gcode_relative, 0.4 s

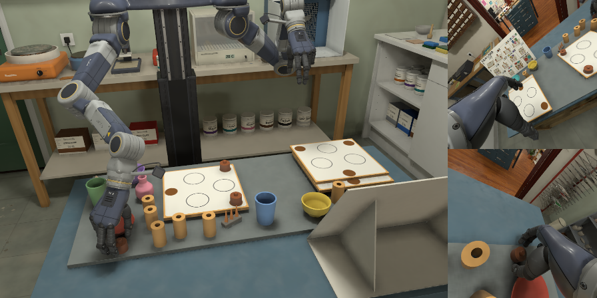R 684 -203 39, 0 0 -100, 86 -51 0, 49, tips 15 15 124, 24 79 126, 6 79 125, -10 40 66, -22 39 60. L 300 381 300, 0 0 -100, -100 0 0, 96, tips 15 12 123, 23 -106 124, 6 -106 125, -10 -40 66, -21 -39 60. Base. Camera 1370 -43 649, -86 14 -48, 18 98 -3

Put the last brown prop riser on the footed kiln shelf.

T1 G91 G1 X0.1 Y0.0 Z-2.9 A0.0 B0.0 C0.0 S43.4
T1 M100 (thumb) 0.5 4.3 0.0
T1 M100 (index) -1.0 -5.1 -1.0
T1 M100 (middle) 0.0 -3.8 0.1
